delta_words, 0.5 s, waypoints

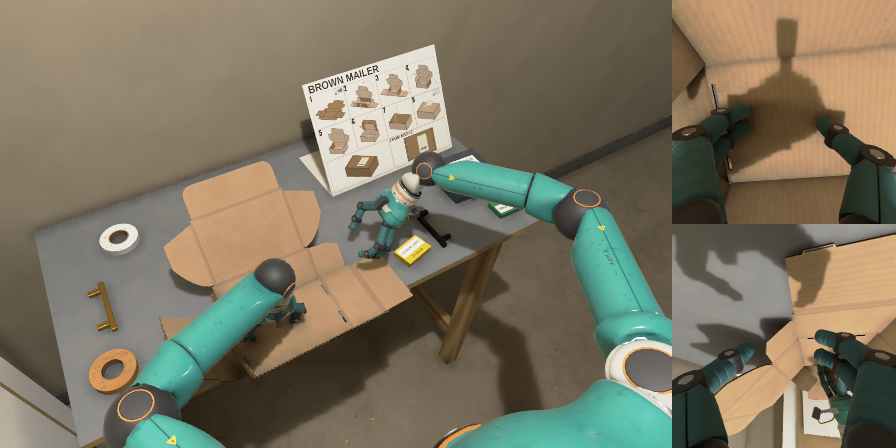R 64 855 739, -58 80 -14, 33 8 -94, 65, tips 0 -42 141, 12 41 143, -12 41 143. L -124 910 545, -11 97 20, 93 3 36, 74, tips 0 45 145, 12 -46 147, -12 -47 146. Base. Camera 930, 1 74 68, 100 -1 0

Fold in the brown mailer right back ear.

R left 25 down 28 away 28 tipnear 7 cw 7 tipleft 4 open 1t500500500i500501500m500499501 L left 2 down 15 near 2 tipnear 1 tipleft 1 open 4t500505502i500500500m500502501 B500500500
